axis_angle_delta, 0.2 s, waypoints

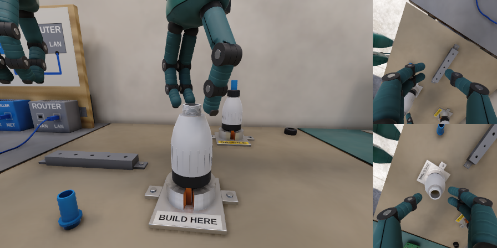R 407 18 996, 1 -1 -100, 83 55 1, 51, tips 0 -34 145, 12 34 146, -12 34 146. L 421 264 1031, -1 0 -100, 90 43 -1, 39, tips 0 29 145, 12 -27 147, -12 -27 147. Base. Head 6 14. Camera 196 9 1016, 96 9 -25, 10 -100 0

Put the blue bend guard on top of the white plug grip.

right position: 0.4 -3.2 3.0; rotation: -0.02 0.20 0.98 2.5; gripper: 5.6; thumb: 0.0 -0.3 0.0; index: 0.0 0.2 0.0; middle: 0.0 0.2 0.0
left position: -2.7 -3.3 -2.9; rotation: 0.00 0.00 -1.00 13.0; gripper: 3.8; thumb: 0.0 0.0 0.0; index: 0.0 0.1 0.0; middle: 0.0 0.1 0.0
base: 0.0 0.0 0.0
